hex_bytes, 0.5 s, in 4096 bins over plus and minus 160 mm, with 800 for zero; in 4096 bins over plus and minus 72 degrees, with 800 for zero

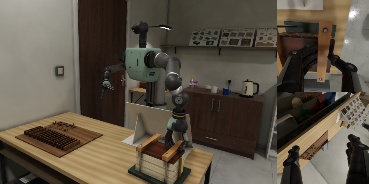R -279 391 1733, 14 56 -82, 62 -69 -37, 126, tips 0 -76 145, 23 74 147, 0 74 147, -23 74 147. L 191 434 843, -1 100 2, 82 2 -57, 22, tips 0 20 144, 23 -19 146, 0 -19 146, -23 -19 146. Base. Camera 592, 1 21 98, 100 -4 0

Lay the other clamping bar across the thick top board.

8018007FF8008008000008008008008008008008008008008008008007F97FF813800800800CBF80096A89380072484880071584F80072684B800800800
